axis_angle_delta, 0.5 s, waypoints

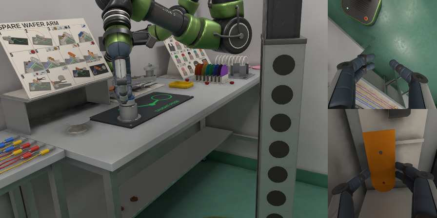R 663 -323 52, 0 0 -100, -94 35 0, 51, tips 0 -34 145, 12 34 147, -12 34 147. L 262 460 229, 0 -1 -100, -37 93 -1, 31, tips 0 25 145, 12 -24 146, -12 -24 146. Base. Camera -12 1098 403, 26 -92 -30, -97 -25 -6

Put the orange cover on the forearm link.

right position: -6.3 0.1 4.6; rotation: -0.01 0.02 -1.00 3.4; gripper: 3.6; thumb: 0.0 1.1 -0.2; index: 0.0 -0.9 -0.1; middle: 0.0 -0.9 -0.1
left position: 0.0 0.0 0.0; rotation: -0.90 -0.43 -0.04 0.1; gripper: 3.1; thumb: 0.0 0.0 0.0; index: 0.0 0.0 0.0; middle: 0.0 -0.1 0.0
base: 0.0 0.0 0.0
